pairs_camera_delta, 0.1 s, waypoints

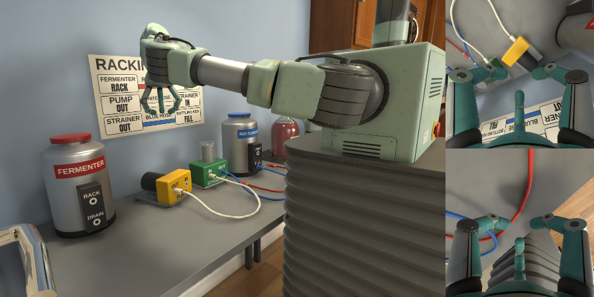R 364 108 1036, 4 97 23, 81 10 -58, 36, tips 0 -25 133, 23 13 132, -23 13 132. L -206 -118 849, 4 97 23, -71 19 -68, 44, tips 0 30 133, 26 -15 133, -26 -15 133. Base. Camera 410, -4 -97 -24

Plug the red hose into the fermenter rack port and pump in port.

R: position x=+1 y=+19 z=+5 rotation rx=-0.2 ry=-0.3 rz=+0.2 grip=-3 thumb thumb_x=+0 thumb_y=-1 thumb_z=+0 index index_x=-1 index_y=+0 index_z=+0 middle middle_x=+1 middle_y=+0 middle_z=+0 | L: position x=-1 y=+0 z=-1 grip=+1 thumb thumb_x=+0 thumb_y=+0 thumb_z=-1 index index_x=+1 index_y=+0 index_z=+0 middle middle_x=+0 middle_y=+0 middle_z=+0 | base forward=-1 left=+0 turn_left=+0.0
